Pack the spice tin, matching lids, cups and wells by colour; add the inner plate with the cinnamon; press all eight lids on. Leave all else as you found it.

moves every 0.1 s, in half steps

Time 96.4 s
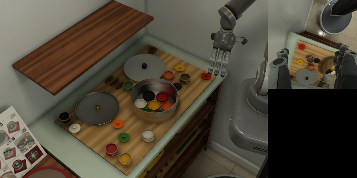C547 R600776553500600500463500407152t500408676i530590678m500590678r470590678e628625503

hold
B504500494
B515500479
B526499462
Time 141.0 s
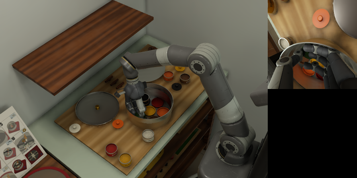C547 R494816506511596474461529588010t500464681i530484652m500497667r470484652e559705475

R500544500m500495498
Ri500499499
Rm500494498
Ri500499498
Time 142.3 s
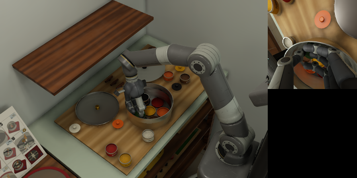C547 R494812505513595471461531587010t500468681i530484653m500501669r470484652e559705475

Ri500500499m500486491
R500496500
hold
R500500500
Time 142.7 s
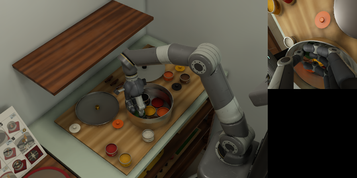C547 R494811506513595472461531587010t500467681i530484652m500500668r470484652e560704474

hold
hold
R500500500498500500500
R500504500
R500512500
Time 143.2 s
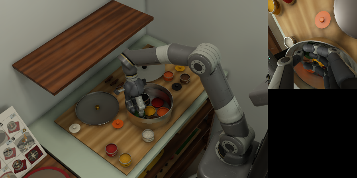C547 R494812506513595471461532586010t500467681i530484652m500500668r470484652e559705475

R500518500
R500520500
R500516500
R500508500
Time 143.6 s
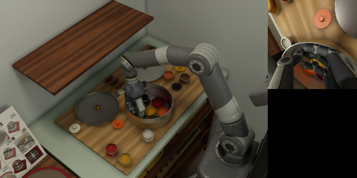C547 R494815506513595471461532586010t500467681i530484652m500499668r470484652e558706476

hold
hold
Rt500492499i500499499m500496499
Rt500479499m500493498
Rt500479499m500491497
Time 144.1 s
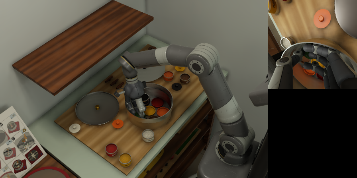C547 R494816506513595471461532586011t500464681i530484652m500498668r470484652e558706476

Rt500478498m500491497
Rt500479496m500496498
Rt500488498m500501500
R500502498t500492498m500507501
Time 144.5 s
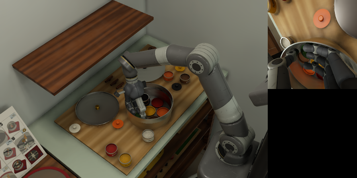C547 R494816506513595471461532586028t500439678i530484652m500491665r470484652e558706476

Rt500493499m500509502
Rt500493499m500510503
Rm500506502
Rm500499500
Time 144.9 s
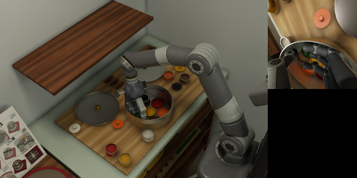C547 R494816506513595471461532586040t500436678i530484652m500500668r470484652e558706476

Rm500496499
Rm500495499
hold
Rt500496499
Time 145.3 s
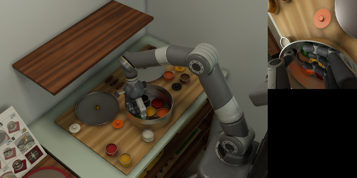C547 R494816506513595471461532586039t500434678i530484652m500497667r470484652e558706476

Rt500496499
Rt500495499
Rt500495499
Rt500495499
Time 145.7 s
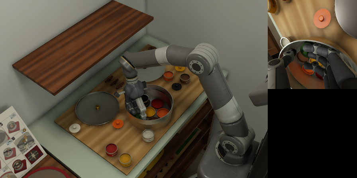C547 R494816506513595471461532586040t500432677i530484652m500496667r470484652e558706476

Rt500495499
Rt500495499
Rt500495499
Rt500495499
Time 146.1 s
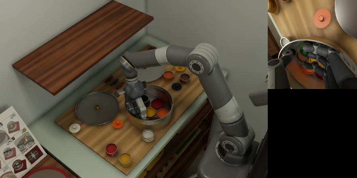C547 R494816506513595471461532586043t500430676i530484652m500496667r470484652e558706476

Rt500495499
hold
R500492502
R499482504
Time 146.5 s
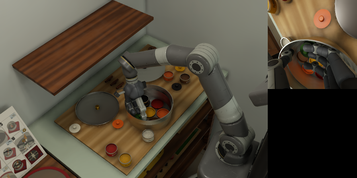C547 R494816506513595471461532586047t500425676i530484652m500496667r470484652e558706476

R509474509500496500500
R522474515500488500500
R539474526500478500500
R551478538500470498500
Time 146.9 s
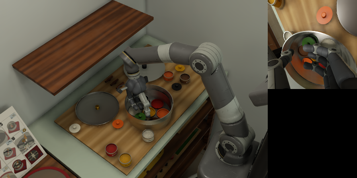C547 R499810509515595472453531582048t500425675i530484652m500496667r470484652e561704475

R556480545500464498500
R554480548500462500500
R551478552500464500500
R549480556500464498500
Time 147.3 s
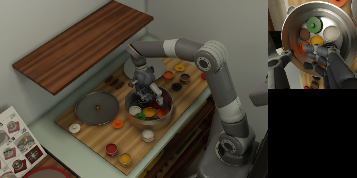C547 R511805520522595478432531566048t500425675i530484652m500496667r470484652e566702476

R547482555500462498500
R547482555500462498500
R545486555500464498500
R545490555500464500500
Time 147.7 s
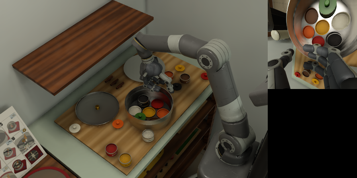C547 R522801533528595485416532544048t500425675i530484652m500496667r470484652e568702478

R542498557502464500500
R543506555502464498500
R541516552500462498500
R539526550500462500500
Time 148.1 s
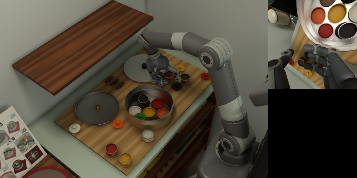C547 R531802545531595493407532518048t500425675i530484652m500496667r470484652e571702480

R540536546502464500500
R536544542502464500500
R531552535502464500500
R526560528502468500500
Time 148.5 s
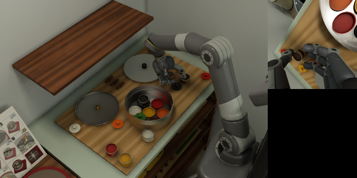C547 R539812555532595502406532492048t500425675i530484652m500496667r470484652e572703483

R517558519502476500500
R507550509502488500500
R502538502
R500528500
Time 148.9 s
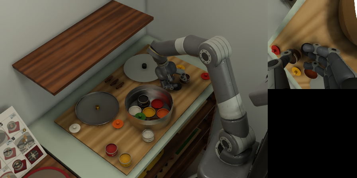C547 R542823558531595506407532481049t500424675i530484652m500496667r470484652e571705487

R500518500500500500500
R502516500t500501500
Rt500503501
hold
